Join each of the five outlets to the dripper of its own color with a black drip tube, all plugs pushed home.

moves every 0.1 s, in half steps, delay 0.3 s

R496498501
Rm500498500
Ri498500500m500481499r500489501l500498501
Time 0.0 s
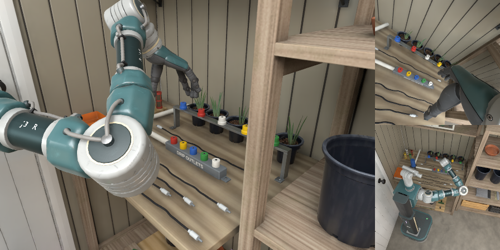C525 R490555418501600500584499554096t515488623i521606624m504606625r487607622l472604602e475550335

Ri496500500m500456485r500458494l502476507
Ri495500500m502445462r502437467l506446496
Rm502459456r503450448l507439468
Ri498500500m502483469l505462455
Rl501489465
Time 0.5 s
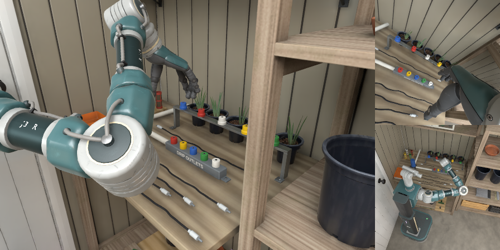C525 R490555418501600500584500554092t515488623i519605624m504583622r487590622l472597606e475550335

Rm500499494l500500486
Rm500500496r500500495l501500495
R498500500l501501496
Rr500501497l500501497
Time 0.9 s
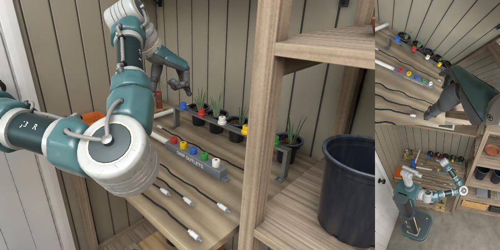C525 R490555418501600500584500554072t515488623i516605624m506544579r490540571l479538566e475550335

Re496496490
R496500501e494488489
Re492484485
Re492484485
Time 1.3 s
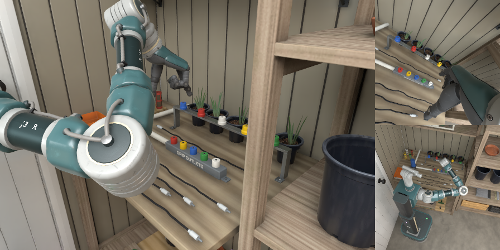C525 R490555418501600500584500554072t515488623i515605624m506544575r490540567l479539560e475550335

Re491482483
Re491482483
Re489480483
Re489476481
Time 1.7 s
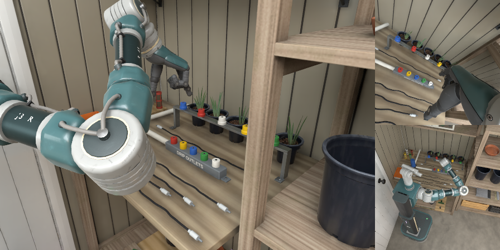C525 R490555418501600500584500554072t515488623i515605624m506544575r490541566l479539560e474547333

Re489474481
Re489474483
Re489474483
Re489474483
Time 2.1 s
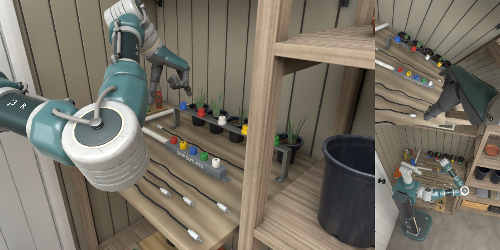C525 R490555418501600500584500554072t515488623i515606624m506544575r490541566l479539560e472543331

Re490474485
Re490474485
Re490472485
Re490472485
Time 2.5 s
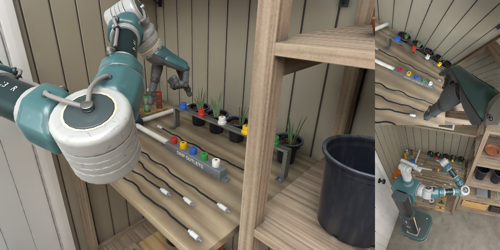C525 R490555418501600499584500554072t515488623i515606624m506544575r490541566l479539560e471537328

Re490472487
Re490472489
R496498503e493478491
Re495486493
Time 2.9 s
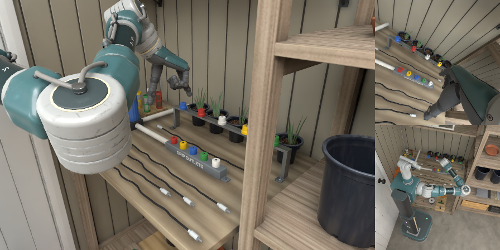C525 R490555418501600499584500554072t515488623i515606624m506544575r490541566l479539560e469532326

hold
hold
hold
hold
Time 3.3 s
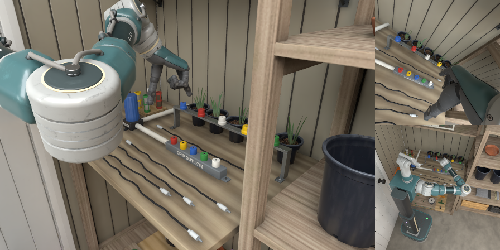C525 R490555418501600499584500555072t515488623i515606624m506544575r490541566l479539560e468528325

R481506519502500500500t500503501i500497501
R462516540504498501500t500509502i500492502
R443528562505496503500t500511501i500489501
R433534573505496503500t500512500i500487499
R425538579505496503500t500509497i500489493
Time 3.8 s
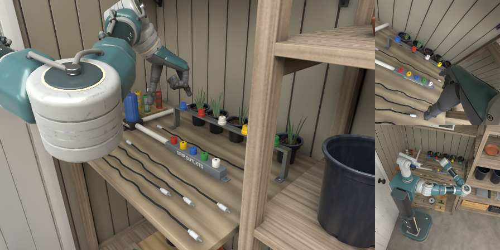C525 R489556419501600500584499554071t515488623i515605624m506544575r490541566l479539560e468528326

R423538575505496503500t500509492i500488486
R420536571507496505500t500512484i500489484e502544575
R418536568t501510485i501490489e499542573
R413536564505498503500t501510490i502490496e494544576
